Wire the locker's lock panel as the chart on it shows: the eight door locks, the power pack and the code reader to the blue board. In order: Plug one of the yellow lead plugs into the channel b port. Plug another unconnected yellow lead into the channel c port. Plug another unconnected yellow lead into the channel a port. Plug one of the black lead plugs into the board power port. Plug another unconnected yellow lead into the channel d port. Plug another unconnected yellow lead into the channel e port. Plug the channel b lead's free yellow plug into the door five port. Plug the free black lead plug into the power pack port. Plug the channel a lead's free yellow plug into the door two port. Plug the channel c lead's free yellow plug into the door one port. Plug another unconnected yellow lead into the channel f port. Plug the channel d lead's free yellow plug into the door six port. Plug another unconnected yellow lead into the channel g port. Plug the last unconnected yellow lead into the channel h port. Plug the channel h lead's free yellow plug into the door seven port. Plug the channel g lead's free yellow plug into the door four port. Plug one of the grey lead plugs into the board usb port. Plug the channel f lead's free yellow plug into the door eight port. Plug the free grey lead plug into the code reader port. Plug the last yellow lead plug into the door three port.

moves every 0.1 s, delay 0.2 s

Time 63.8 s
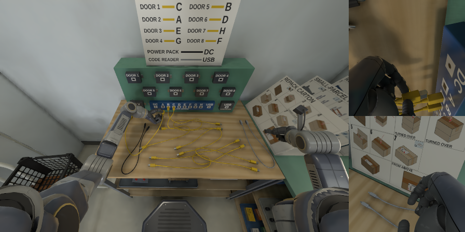C549 R613618330473576560596516522014t517526606i517568607m507544574r490541566l478539559e601609222 L478641382589507546501401512002t516466607i518443609m506454562r490457555l478458550e421617284 E500548

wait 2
L498500501502500501500
L497501504504499502500
L496501508504498502500
L497501510504497502500
L498500511503498502500
L499499511
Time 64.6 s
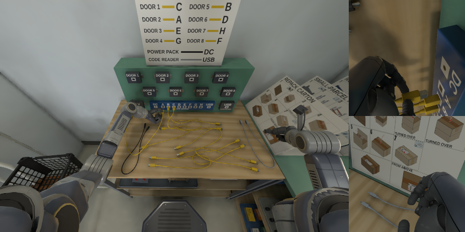C549 R613618330473576560596516522014t517526606i517568607m507544574r490541566l478539559e601609222 L477642385587507549504400506002t516466607i518443609m506454562r490457555l478458550e421616285 E500548

L499498510
L499499507
L500499505
L499499504t503486492i503514492m500501501r500500501l500500501
L499498504t503483491i503516490
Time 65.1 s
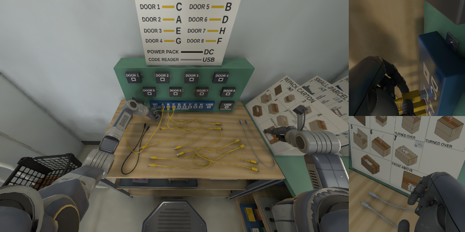C549 R613618330473576560596516522014t517526606i517568607m507544574r490541566l478539559e601609222 L477642390587507549505400506002t516466607i518443609m506454562r490457555l478458550e423613289 E500548

Lt504481489i504518488
Lt504479488i505519487
Lt504478486i504521485
Lt504477485i505522484
L499498502
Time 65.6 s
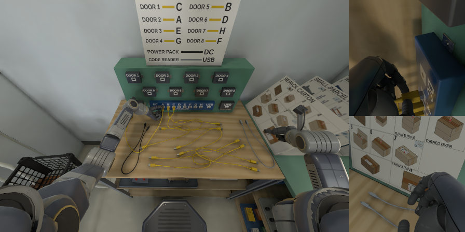C549 R613618330473576560596516522014t517526606i517568607m507544574r490541566l478539559e601609222 L477642391587507549505400506002t516466607i518443609m506455563r490457556l478458551e423613290 E500548

L499497504
L499496506
L499496508
L499496509
L500495510
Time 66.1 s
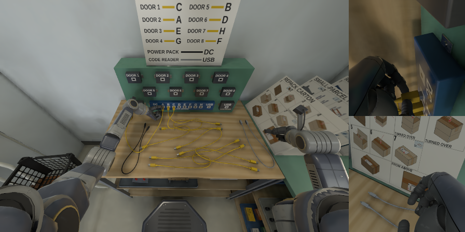C549 R613618330473576560596516522014t517526606i517568607m507544574r490541566l478539559e601609222 L477642392587508548505400506001t515465606i518442609m506455563r490457556l478458551e423612291 E500548

L500495510
L499495509
hold
L500496506
L500497504
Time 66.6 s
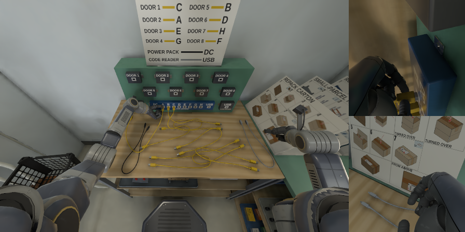C548 R613618331473576560596516522014t517526606i517568607m507544574r490541566l478539559e601609223 L477642394587508548505400507001t512465606i518442610m506455563r490457556l478458551e424610293 E500548

L499497501
L499497500
hold
hold
hold
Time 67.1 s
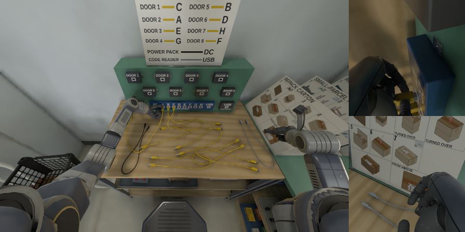C549 R613619330473576560596516522014t517526606i517568607m507544574r490541566l478539559e601609222 L477642393587507549505400506001t513465606i518442610m506455563r490457556l478458551e424611292 E500548

L499497500t506484491i503516488m500500503r500501501l501501502
Lt505497498i501503495m500501506r500501504l501501503
Lt504506502i499493498m500499508r500504507l501503507
L499498500t504509501i499491499m500501508r500502508l500502504
Lt502510501i498491499m500500506r500501505l500501503
Lt501504500i499496500r500500502l501500503
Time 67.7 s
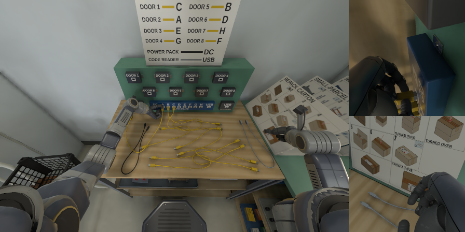C549 R613618330473576560596516522014t517526606i517568607m507544574r490541566l478539559e601609222 L477641393587507549505400506005t517467606i518438608m506456570r490460562l478460556e424611292 E500548

Li499500500r500500501l501500504
Lt500499500m500500501r500500501
Li500501500l500500501
hold
Ll500500499
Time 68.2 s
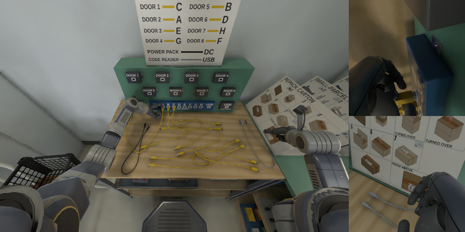C549 R613618330473576560596516522014t517526606i517568607m507544574r490541566l478539559e601609222 L477641393587507549505400506013t518473607i517433608m506456574r490460566l479461561e424611292 E500548

hold
hold
hold
hold
Lm499500500
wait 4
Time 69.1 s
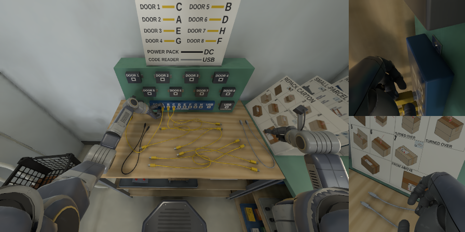C549 R613618330473576560596516522014t517526606i517568607m507544574r490541566l478539559e601609222 L477642393587507549505400506013t518473607i517433608m507456574r490460566l478461560e424611291 E500548

hold
Lm501500500
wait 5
L500499496501500499500
L500499494
L501500492502501498500
L502500489502502498500
L502500488502502498500
L502500489503502498500
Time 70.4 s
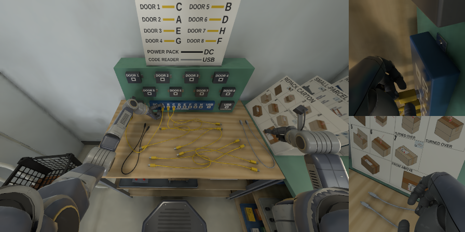C549 R613618330473576560596516522014t517526606i517568607m507544574r490541566l478539559e601609222 L477642391588504548503400503013t518473607i517433608m507456574r490460566l479461560e423614288 E500548

L501499492502502498500
L500500495501501498500t500496500i501504500
L500499497t500495500i501505500
L500499497
Li500505500
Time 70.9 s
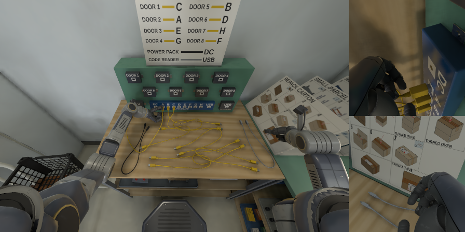C549 R613618330473576560596516522014t517526606i517568607m507544574r490541566l478539559e601609222 L478642387589500546500400500010t518471607i518435608m507456574r490460566l479461560e423617285 E500548

Li500505500
Lt500499500i501505500
Lt500497500i501505500
Lt500496500i501505500
Li500503500
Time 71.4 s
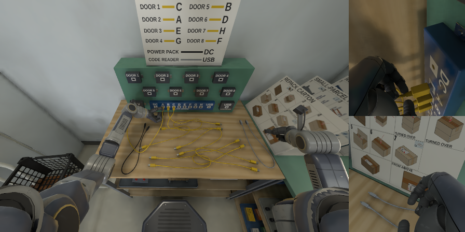C549 R613618330473576560596516522014t517526606i517568607m507544574r490541566l478539559e601609222 L478641386589500546500400500002t518467607i519443608m507456574r490460566l479461560e423617285 E500548

Lt500497500i500499500
Lt500501499i500501499
Lt501493495i502509495m500500498r500500499l500500499
Lt502485490i503517489m500500497r500500497l501500497
Lt503480487i504520486m500500497
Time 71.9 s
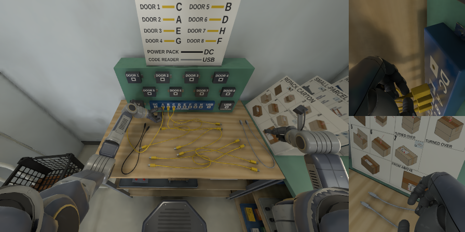C549 R613618330473576560596516522014t517526606i517568607m507544574r490541566l478539559e601609222 L478641386589500546500400500000t518464606i520446607m507456574r490460566l478461559e423617285 E500548

Lm500500497r500500497
Lt502482489i503518488m500500497r500500497l501500498
Lt502486492i503514491m500500497l501500498
Lt501490495i502511494m500500497r500500497l500500498
Lt501491495i502510494m500500497r500500497l500500498
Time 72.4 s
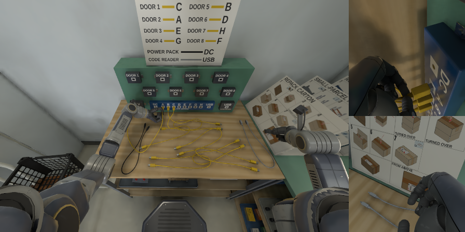C549 R613618330473576560596516522014t517526606i517568607m507544574r490541566l478539559e601609222 L478641386589500546500400500000t518463605i519448607m507456569r490460562l479461556e423617285 E500548

Lm500500497l500500498
L500500501t501490495m500500497r500499497l500499498
L500500503m500500497l500499498
L499499506t501489494i502511493m500499498
L499497509t502487493i503513492r499499499l500499499
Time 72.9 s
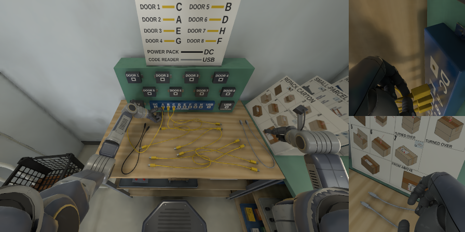C549 R613618330473576560596516522014t517526606i517568607m507544574r490541566l478539559e601609222 L478642387589500546500400500000t518463606i519448608m507456564r490460558l479460553e423617285 E500548

L498497510t503485491i503515490r499498499l500499499e498492510
L498496510t504483490i504517488
L498497508t504481489i504518487
L498496507t505479487i505520485r500499500
L498496508
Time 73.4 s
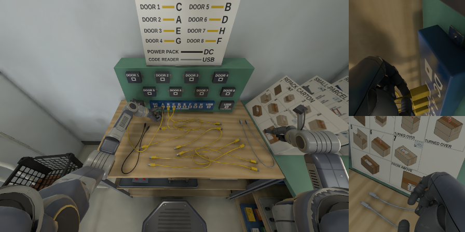C548 R613618331473576560596516522014t517526606i517568607m507544574r490541566l478539559e602609223 L479642389589500545500400501000t516463605i519448607m507455563r490458556l478459551e423614289 E500548

L498497508
L499497506
L499498503
hold
hold
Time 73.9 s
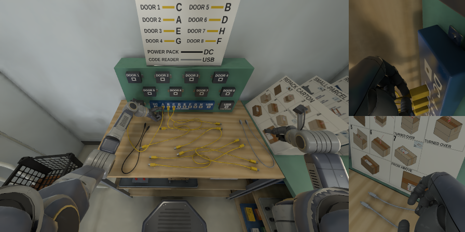C548 R613618331473576560596516522014t517526606i517568607m507544574r490541566l478539559e602609223 L478642389589500546500400501000t516462605i519448607m507455563r490457556l478459551e423615288 E500548

hold
L499497501t504480487
L499497499t503486492i503513491m500500502r500501502l500501501
Lt502498499i500500497m500500504r500502506l501501503
Lt502507502i499490500m499501510l501502507
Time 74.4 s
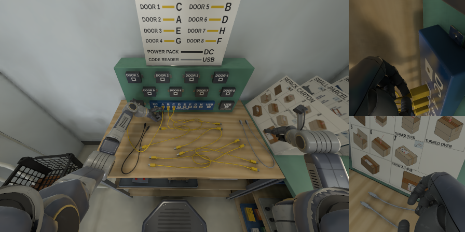C549 R613618330473576560596516522014t517526606i517568607m507544574r490541566l478539559e601609222 L478642388589500546500400501000t516462605i519448608m507455564r490458557l478459552e423615287 E500548

Lt501509502i498488500r500501507
Lt501509503i498489501
L500500498t500503500i499496501m500500502r500501503l500500502
Lm500500502r500500502l500500502
Lm500500501r500500501
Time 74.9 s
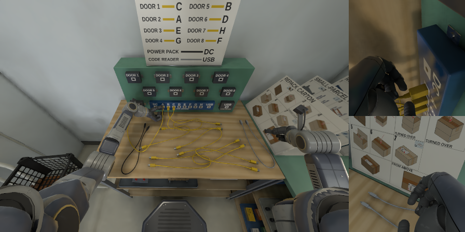C549 R613618330473576560596516522014t517526606i517568607m507544574r490541566l478539559e601609222 L478641388589500546500400500010t518471608i517434608m506456573r490460565l479461558e423615287 E500548

L497499496
L494499492
L490500486501501503500
L486499480502501507500t500501500
L484498476503502515500
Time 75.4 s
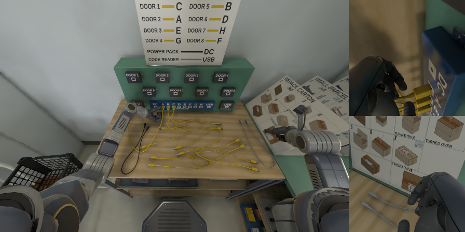C549 R613618330473576560596516522014t517526606i517568607m507544574r490541566l478539559e601609222 L475641384589503545503400499009t518470606i517435608m506457574r490460566l479461560e421617283 E500548

L484497476504503524500
L487496477506505534500
L491497479507506541500e488493502
L494497480508506544500e490490508
L495497480509506546500e496490512
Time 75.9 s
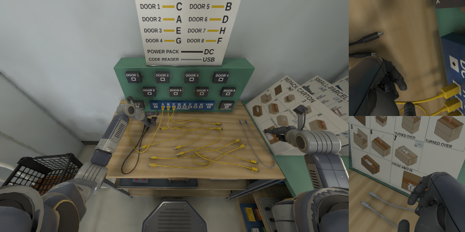C549 R613618330473576560596516522014t517526606i517568607m507544574r490541566l478539559e601609222 L468642373581542541551414489010t518471606i517435608m506457574r490460566l479461560e415619278 E500548

L495497480509506546500e500489515
L496498480508506546500e503488518
L495501481508506544500e506489517
L494505484507505540500e507492514
L492510489506504531500e505495509
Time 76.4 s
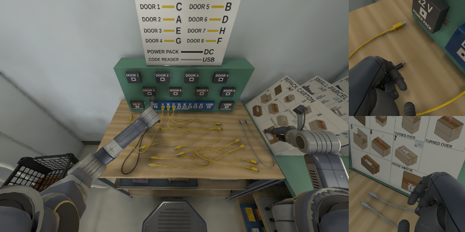C549 R613618330473576560596516522014t517526606i517568607m507544574r490541566l478539559e601609222 L463644361522586546595492469010t518471606i517435608m506457574r490460566l479461560e415614285 E500548

L490513493504503522500
L489513497502502512500
L491512499501501505500
L494508500
hold
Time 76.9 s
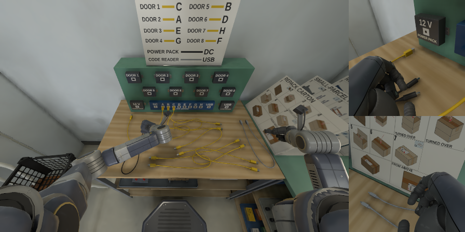C549 R613618330473576560596516522014t517526606i517568607m507544574r490541566l478539559e601609222 L457650359499586551592521466010t518471606i517435608m506457574r490460566l479461560e416613286 E500548

hold
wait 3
L499499500
hold
hold
L495503500499499499500t500498500i500502500
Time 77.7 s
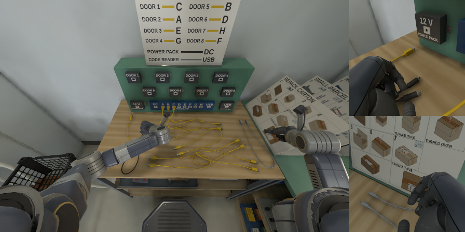C549 R613618330473576560596516522014t517526606i517568607m507544574r490541566l478539559e601609222 L457650360499586551592521466010t518471606i517435608m506457574r490460566l479461560e415613285 E500548

L490506502498499498500t500498499i500503499
L485510504497499497500t500495498i501506497m500500498r500500498l500500498
L482514504496498496500t500499500i500501500m500500501r500501500l501500500
L486517503497499497500m500500501r500500501e495500496
L492517501498500499500r500500501l500500501
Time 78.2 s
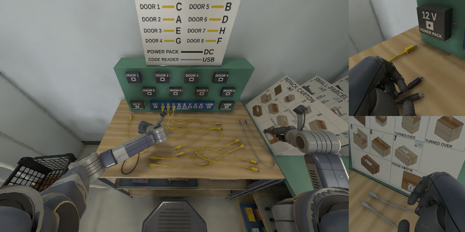C549 R613618330473576560596516522014t517526606i517568607m507544574r490541566l478539559e601609222 L452655361502588547593516467005t518468605i518439607m506457573r490460565l479461559e413614283 E500548

L496512500i500499500
L499508499t500497500i501505500
L500504499t500495500
L499502499i501505500
Li500506500
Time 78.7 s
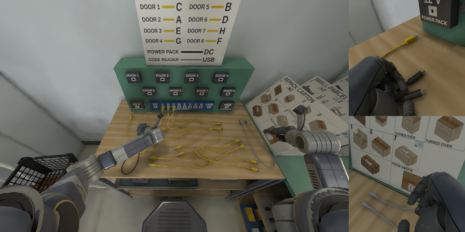C549 R613619330473576560596516522014t517526606i517568607m507544574r490541566l478539559e601609222 L450662362502589545593514467001t518466606i519441608m506457574r490460566l478461560e413615282 E500548

Lt500501500i500501499
Lt500495496i501508495m500500499r500500498l501500499
Lt502485491i504516490m500500497r500500497l501500497
Lt503479487i505520486r500500497
Lt502483490i504517489m500500497r500500497l501500497
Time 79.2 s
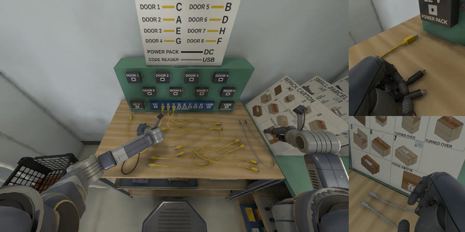C549 R613619330473576560596516522014t517526606i517568607m507544574r490541566l478539559e601609222 L450662362502589545593514467000t518465606i519444608m506457572r490460564l479461558e413615282 E500548

Lt501486493i503514492m500500497r500500497l501500497
L500499499t501490495i502511494m500500497r500500497
L500495499m500500497r500500497l500500498
L500490499500499499500t501489494m500500497r500499497l500500498
L499484500500499496500
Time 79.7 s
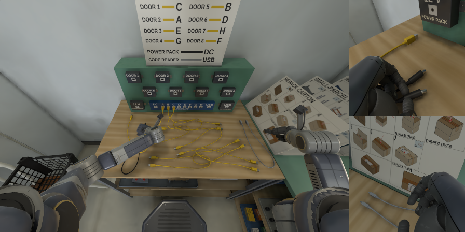C549 R613618330473576560596516522014t517526606i517568607m507544574r490541566l478539559e601609222 L450661362502589545593514467000t518465606i518444609m506457568r490460560l479461554e413615282 E500548

L500479502499499493500m500500497r500499498l500499498
L501478504498498486500e493495502
L503480506497497479500e492497499
L504484508496497472500m500499498r499499499l500499499e494501494
L506488509495496467500e496504491
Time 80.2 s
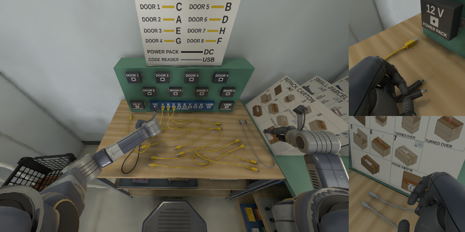C549 R613618330473576560596516522014t517526606i517568607m507544574r490541566l478539559e601609222 L451651364520588543595493471000t518465606i519444609m506457564r490459557l479460552e410613282 E500548

L506490510494495464500t501488494i502512493l500499499e498505491
L507492510495495464500t501486492i503514491m500499499r500498499e499506492
L506492510495496464500t502484491i502516489e501506492
L507492510495496464500t503481488i501518487e503506493
L508493510495495464500t503480487i503519486e505506495
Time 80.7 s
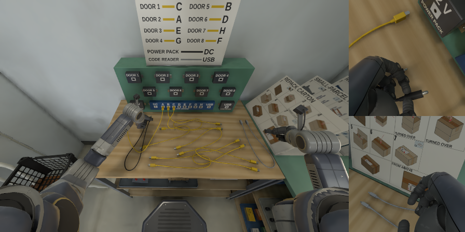C549 R613618330473576560596516522014t517526606i517568607m507544574r490541566l478539559e601609222 L458645369568562538572432482000t517465607i520444609m506455562r490457556l478459551e409616277 E500548

L508494509494495464500t504478485i505521484e507506497
L508495510495496466500i505521484e508505500
L508498512496496470500
L507501513497497476500
L505502513498498483500
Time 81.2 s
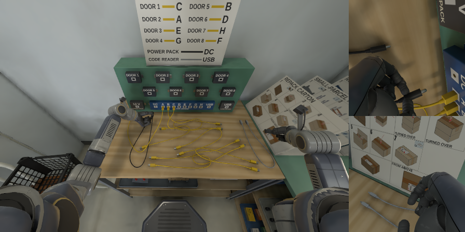C549 R613618330473576560596516522014t517526606i517568607m507544574r490541566l478539559e601609222 L463640376590513542517401495000t518465606i519444609m506455562r490457556l478459551e413619276 E500548

L502503511499499491500t503479487i505519486
L501503508t502484490i503516489r500499499l500499499
L500502504t502488493i503512492m500500499
L500500500500500500500t501489494i502511493r500500499
hold
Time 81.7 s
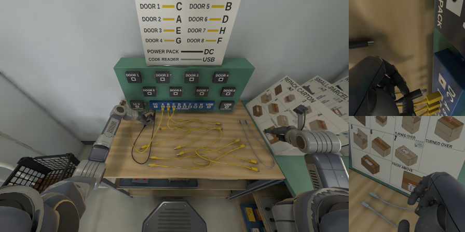C549 R613618330473576560596516522014t517526606i517568607m507544574r490541566l478539559e601609222 L465641382590499543500400497000t518465606i518444609m506455562r490456555l478458550e416617280 E500548

Lm500500501l500500501
hold
hold
L499500501497501500500
L500500504493502500500
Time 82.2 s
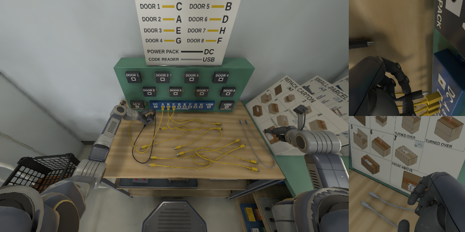C549 R613618330473576560596516522014t517526606i517568607m507544574r490541566l478539559e601609222 L465641382590499543500400498001t517465607i522444609m506455562r490457555l477458551e416617280 E500548

L500500506490503501500t502489494r500500501
L501500507489504501500
L501499507490503501500
L500498505492502501500
hold
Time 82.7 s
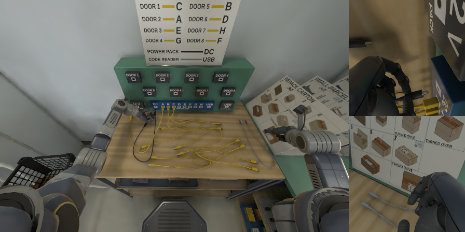C549 R613618330473576560596516522014t517526606i517568607m507544574r490541566l478539559e601609222 L465642385592507538502401515001t517465607i522444609m506455562r490457556l478458551e416609291 E500548

L500499499
hold
Lt503489494
hold
L500499501
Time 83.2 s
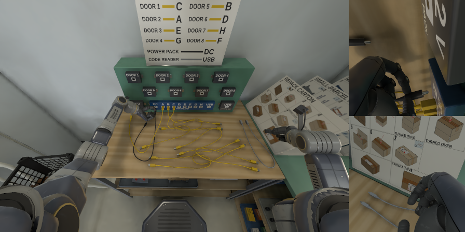C549 R613618330473576560596516522014t517526606i517568607m507544574r490541566l478539559e601609222 L465642386592509537502402518001t518465607i522444609m506455562r490457556l478458551e417607293 E500548

L500499504500501500500
L499498506
L499498506
L498499504
L496499502t504487493i500513492
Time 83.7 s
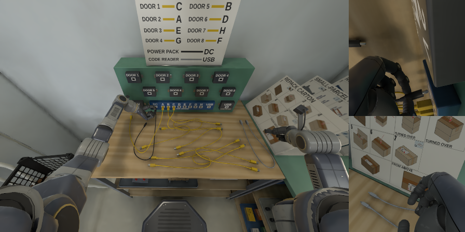C549 R613618330473576560596516522014t517526606i517568607m507544574r490541566l478539559e601609222 L465641388593509536503402518001t518465607i522444609m506455562r490457556l478458551e418604296 E500548

L495499501t504485491i500515490
L495500501t505483490i502516489
L497502501t504481488i504517488
Lt504479486i504518486
L501501501t504477485i505520485
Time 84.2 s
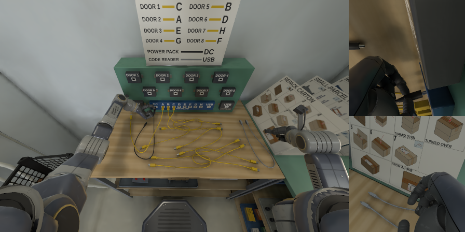C549 R613618330473576560596516522014t517526606i517568607m507544574r490541566l478539559e601609222 L464641390593509536502402518001t518465607i519445609m506455562r490457556l478458551e419602298 E500548

hold
L501501500i505520484
hold
hold
L500502500
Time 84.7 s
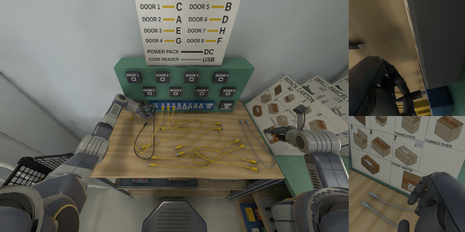C549 R613618330473576560596516522014t517526606i517568607m507544574r490541566l478539559e602609222 L464641390593509536502402518001t518465606i518444609m506455562r490457556l478458551e419602298 E500548

L500503500
L500503502
L500502504
L500501507
L500501509
